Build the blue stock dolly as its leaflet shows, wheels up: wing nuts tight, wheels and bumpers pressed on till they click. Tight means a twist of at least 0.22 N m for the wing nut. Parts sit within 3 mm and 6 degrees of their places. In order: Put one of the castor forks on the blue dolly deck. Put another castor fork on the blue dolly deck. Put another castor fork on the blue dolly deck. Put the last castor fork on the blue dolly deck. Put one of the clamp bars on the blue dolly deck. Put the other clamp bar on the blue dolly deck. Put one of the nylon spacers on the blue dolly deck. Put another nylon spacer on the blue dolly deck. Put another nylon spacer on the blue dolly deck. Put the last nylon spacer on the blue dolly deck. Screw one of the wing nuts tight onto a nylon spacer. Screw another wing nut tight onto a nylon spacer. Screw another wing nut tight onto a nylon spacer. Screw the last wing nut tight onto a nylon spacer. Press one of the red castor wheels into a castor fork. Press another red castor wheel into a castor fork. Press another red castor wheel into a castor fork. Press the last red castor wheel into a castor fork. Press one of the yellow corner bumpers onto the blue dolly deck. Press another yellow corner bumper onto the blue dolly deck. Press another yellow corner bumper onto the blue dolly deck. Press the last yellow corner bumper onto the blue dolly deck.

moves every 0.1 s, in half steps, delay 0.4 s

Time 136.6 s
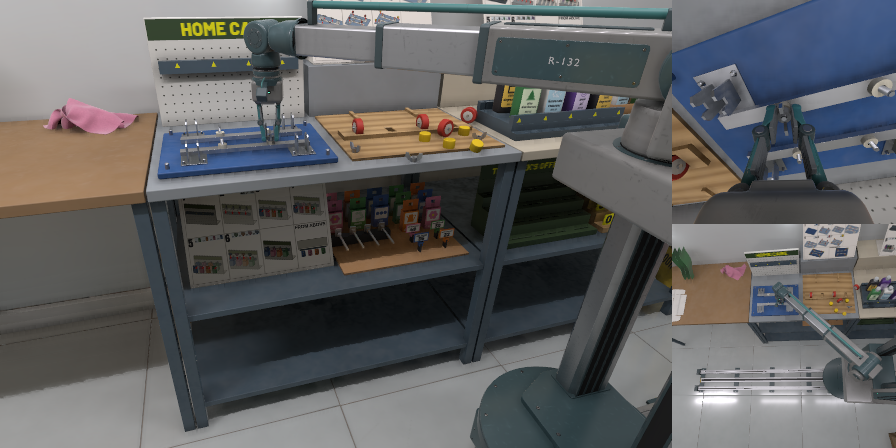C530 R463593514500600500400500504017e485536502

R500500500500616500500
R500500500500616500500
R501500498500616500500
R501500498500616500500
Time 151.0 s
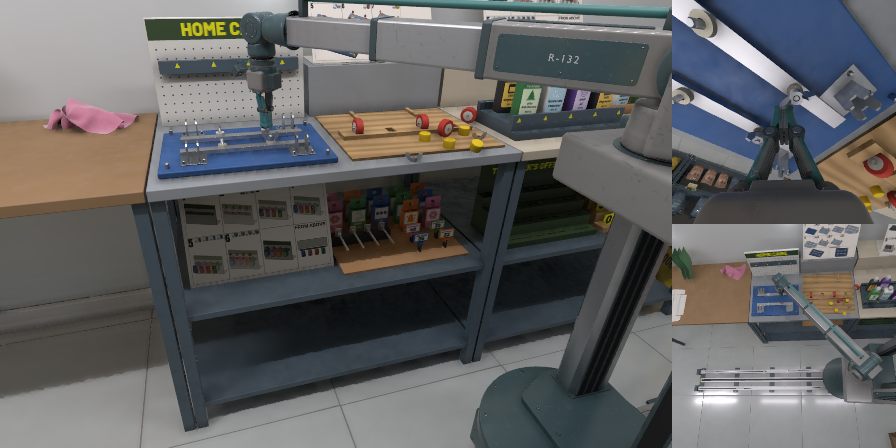C530 R457590531500600500556500583000e478534517

R553500542500470500500
R567500512499470502500
R568500482500470500500
R556500455500470500500
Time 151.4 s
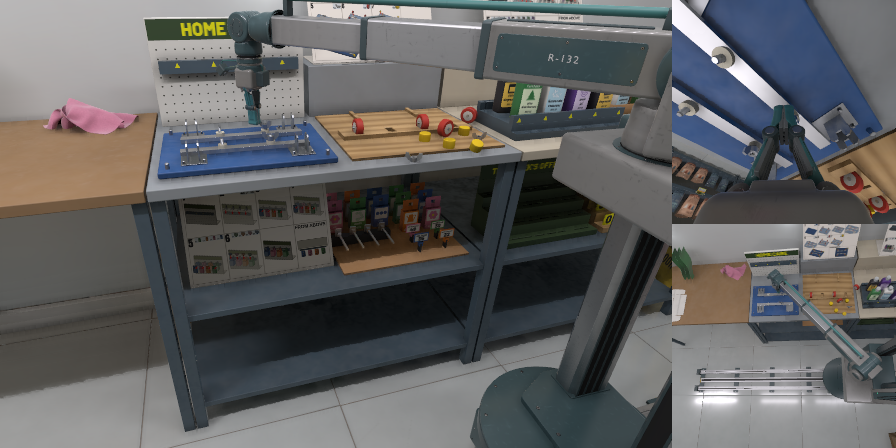C530 R450590539500600500541500591000e471534525

R529500437500470500500
R495500432500472500500
R464500442498472499500
R442500464498470499500
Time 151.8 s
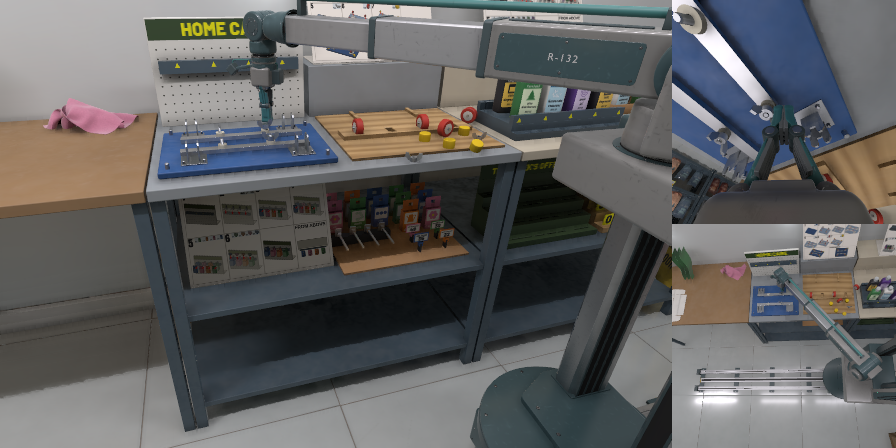C530 R459590543500600500525500597000e480534528

R429500493498470499500
R433500521500470500500
R451500546500472500500
R481500564500472500500
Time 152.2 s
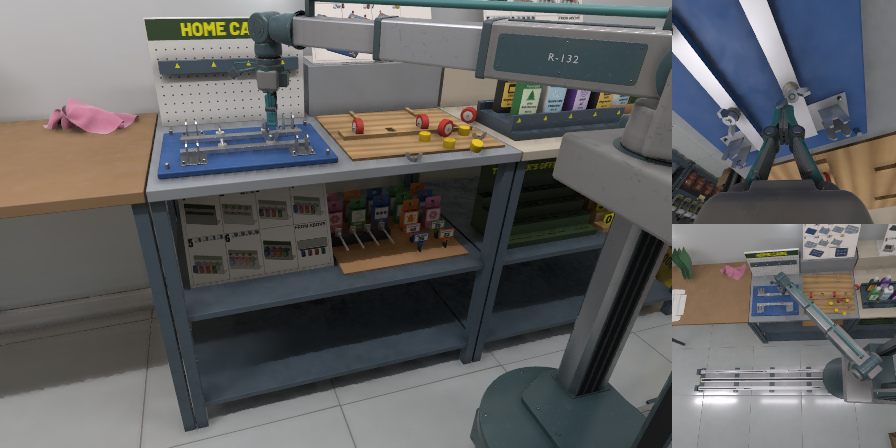C530 R461590533500600500508500600000e482534519

R511500567500470500500
R541500555502470501500
R562500531502470501500
R570500502502472501500
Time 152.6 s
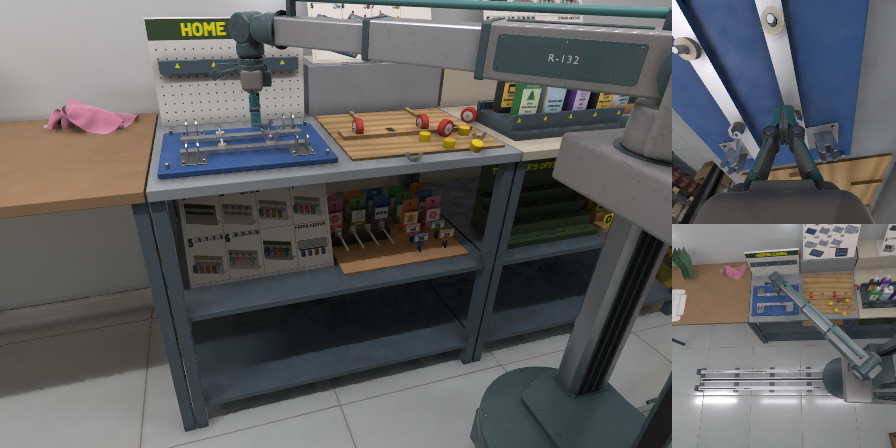C530 R451590534501600500491500600000e472534521

R565500475500472500500
R542500449500470500500
R513500434498470499500
R482500432498470499500
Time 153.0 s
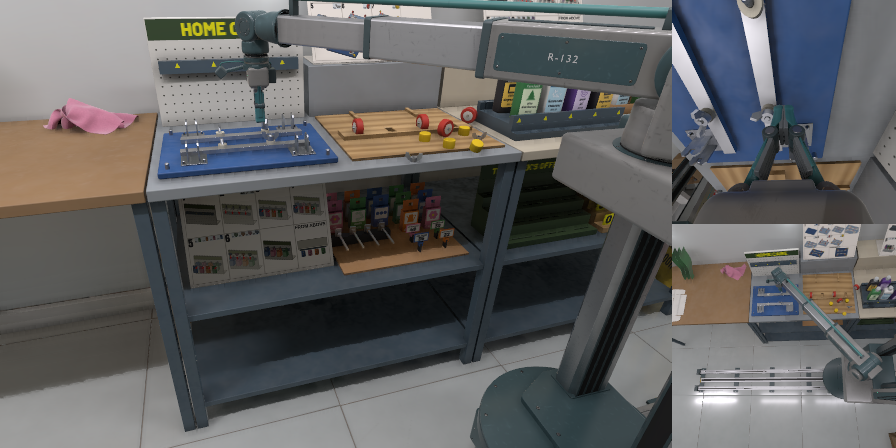C530 R455590543500600500474500597000e475534529

R454500449500470500500
R436500475500470500500
R430500501500470500500
R441500533500472500500
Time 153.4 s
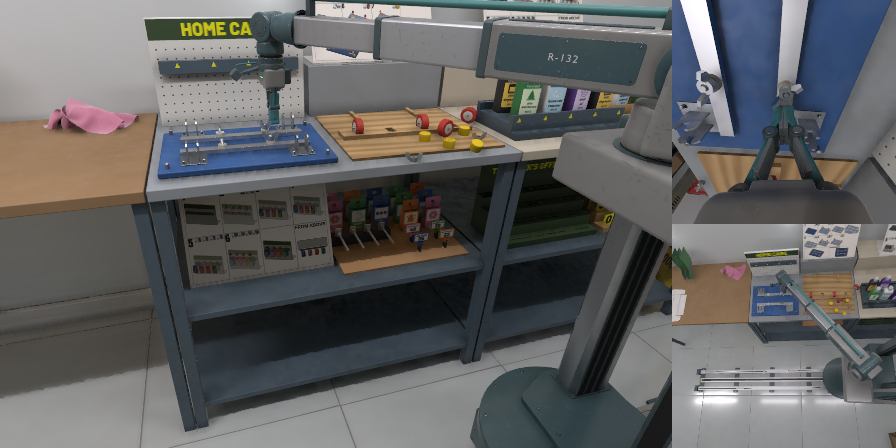C530 R463590538500600500458500591000e484534523

R464500556500472500500
R494500566500470500500
R523500564500470500500
R551500548500470500500
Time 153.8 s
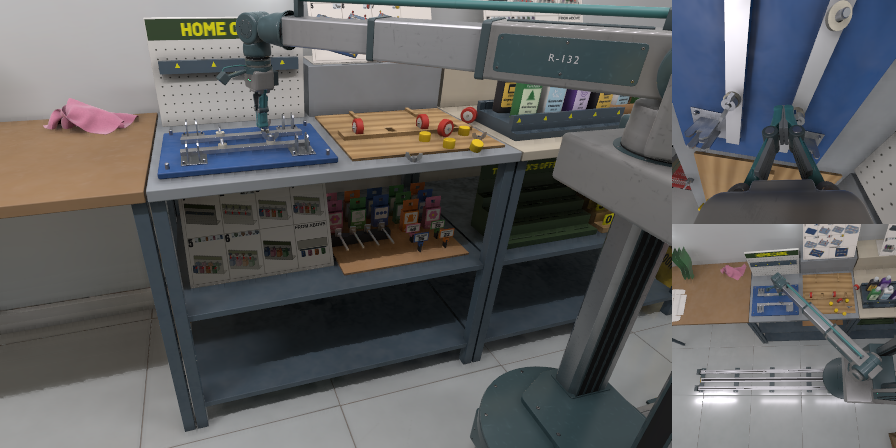C530 R455590532500600500443500582000e476534518

R565500524500472500500
R567500492500472500500
R554500461500470500500
R530500439500470500500
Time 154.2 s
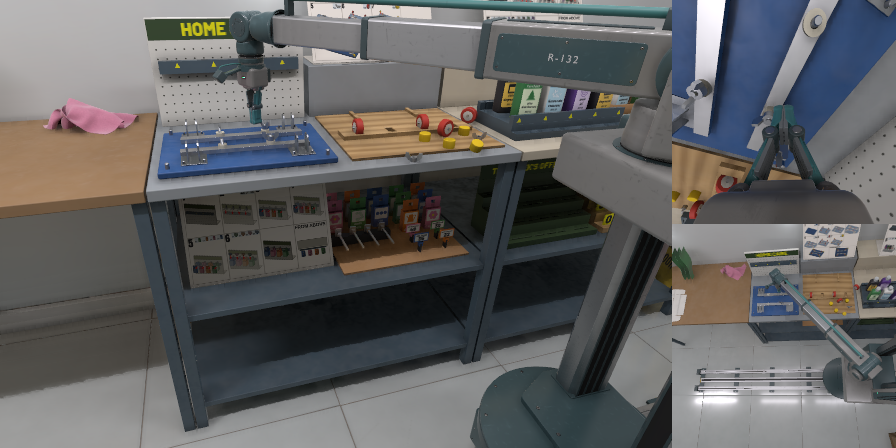C530 R451590541500600500430500572000e472534527

R502500430500470500500
R471500437500470500500
R455496450500474500500
R462486470
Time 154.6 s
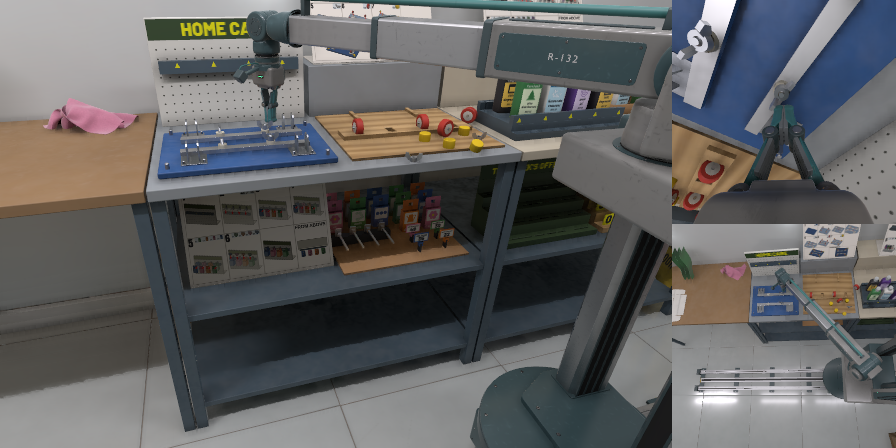C530 R461590542500600500419500559000e481534527

R479480494500492500540
R492482519500498500540
R497488536500500500540
R499496543500500500540
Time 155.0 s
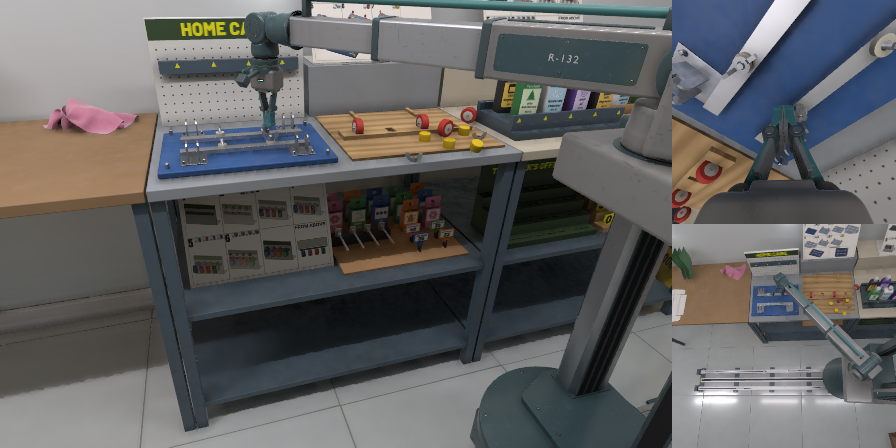C530 R460590532500600500410500544000e480534518

R499500537500500500540
R500504523
R500506510
hold
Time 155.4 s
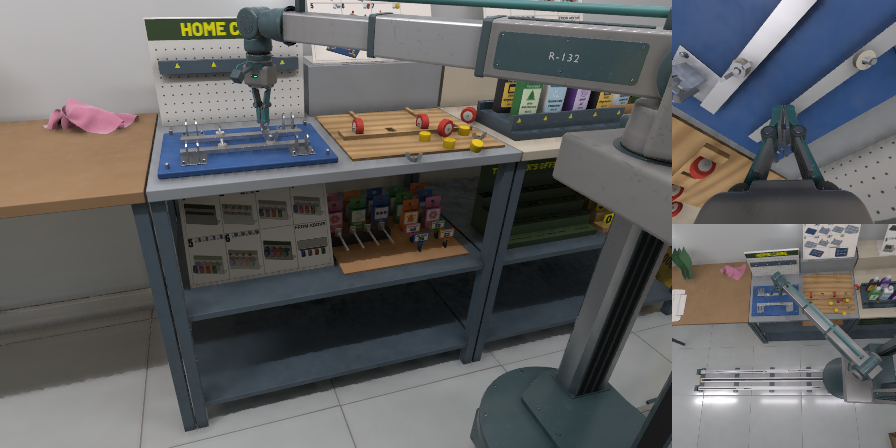C530 R457588533500600500409500541005e477531519

R500502500
hold
hold
R500512500
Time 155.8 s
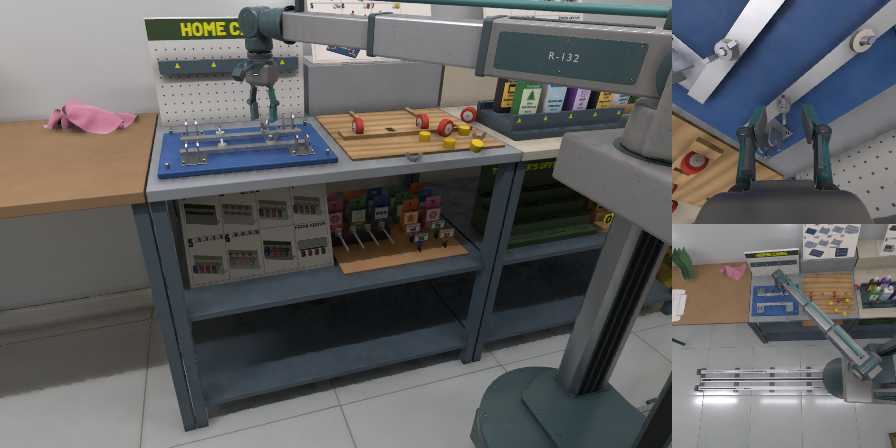C530 R457588538500600500409500541045e477531523

R500524500
R500530500
R498528499499502502500
R498518499
R500510500
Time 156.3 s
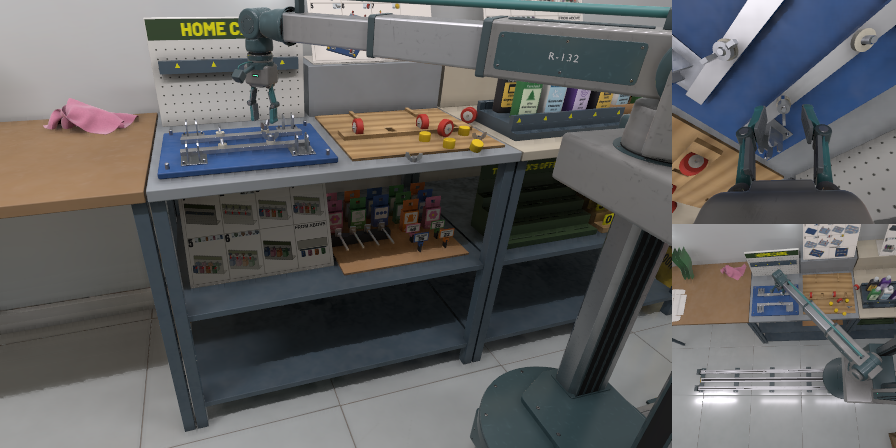C530 R457589538500600500409500541045e477532523

hold
R500500500500500500460
R500500500500500500460
R500500500500500500460
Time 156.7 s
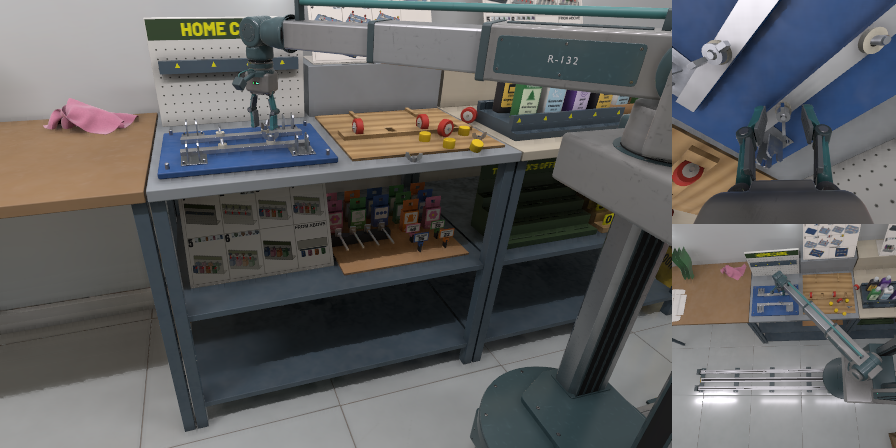C530 R456593538500600500409500542045e477536523

R500500500500500500464
hold
hold
hold
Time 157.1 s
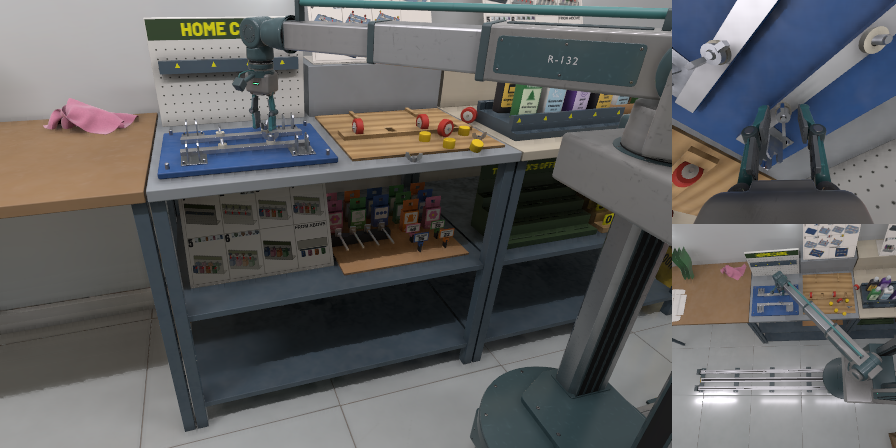C530 R457594538499600500409500542030e477536523

hold
R499500502500550500500
R499500502500596500500
R499500502500624500500
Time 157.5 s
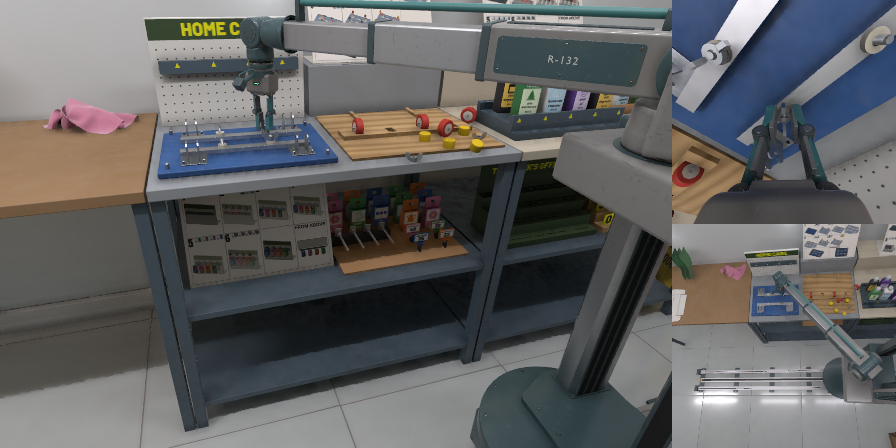C530 R457594538500600500409500542017e477536523

R500500500500624500500
R500500500500618500500
R500500500500614500500
R500500500500612500500
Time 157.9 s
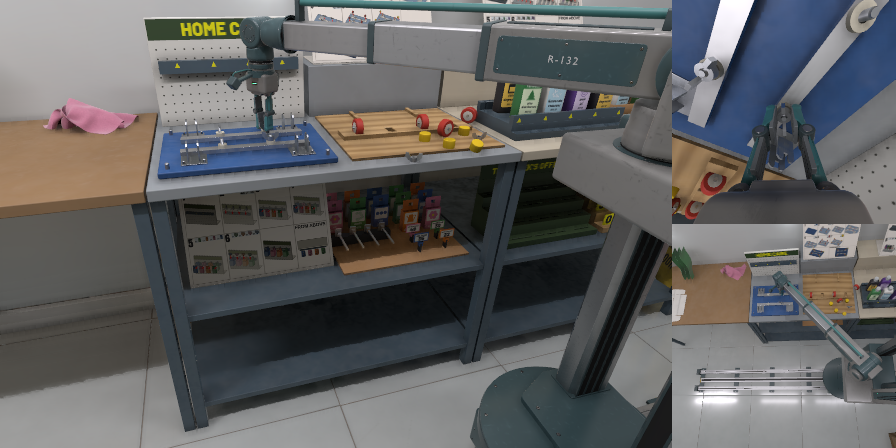C530 R457594538500600500427500568017e477536523

R498500499498612499500
R498500499498612499500
R500500500498612499500
R501500498500614500500
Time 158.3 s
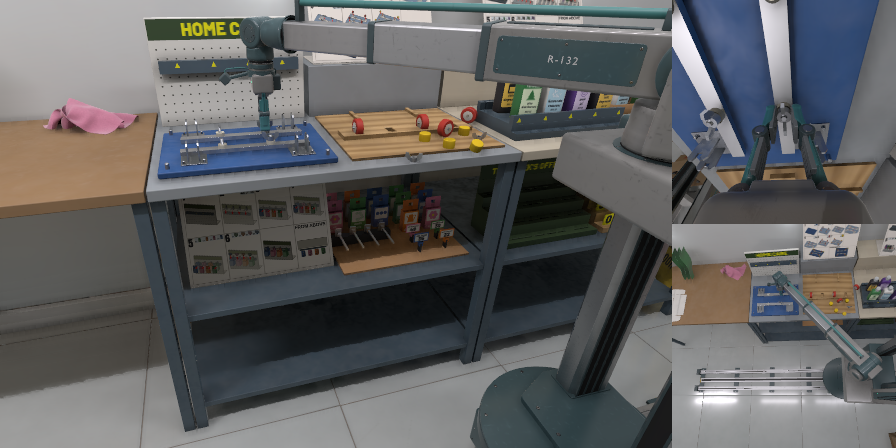C530 R457594538500600500486500599017e477536523

R501500498500610500500
R500500497500590500500
R500500500500490500500
hold
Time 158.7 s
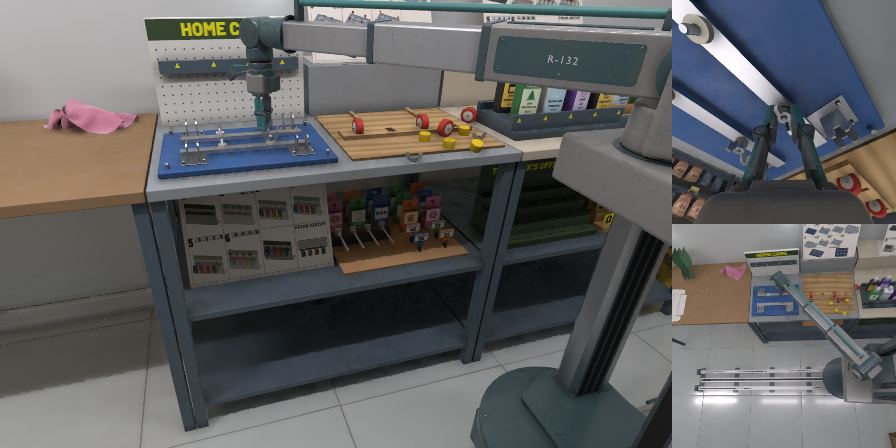C530 R457594538500600500547500588016e477536524

hold
hold
hold
R500500500500496500522
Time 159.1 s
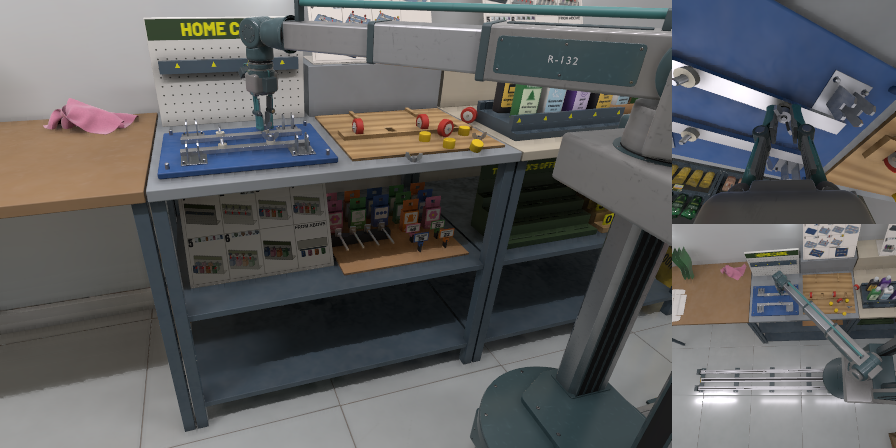C530 R457594538500600500572500569016e477536524

hold
hold
hold
hold
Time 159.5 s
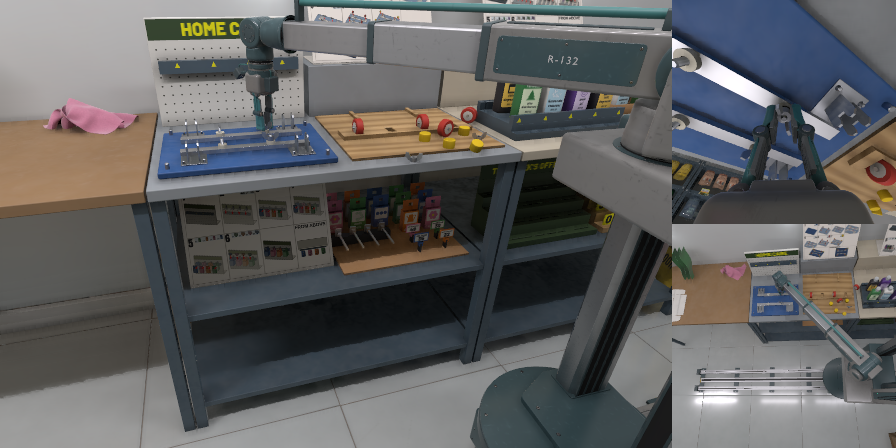C530 R457594538500600500564500577016e477536524

hold
hold
hold
R501476498
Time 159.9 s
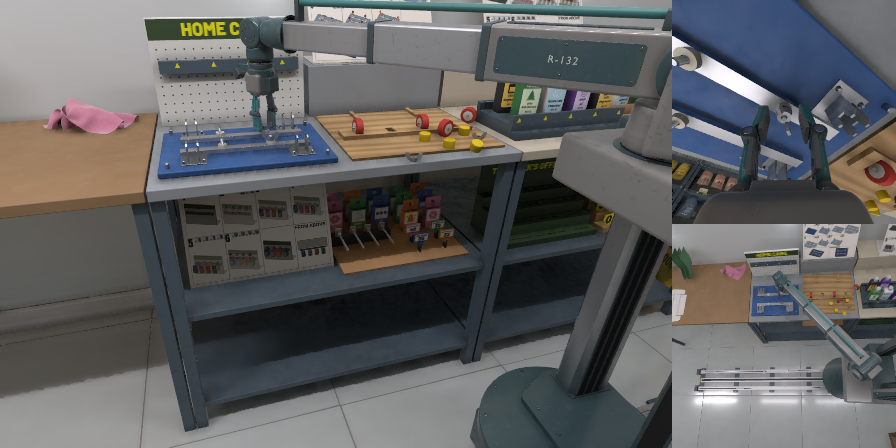C530 R457594538500600500563500577038e477536524

R511452496500498500496
R546434483500492500500
R589434471500484500500
R625452458500480500506
R645472451500478500500
R652490449500476500500
R655498449500476500500
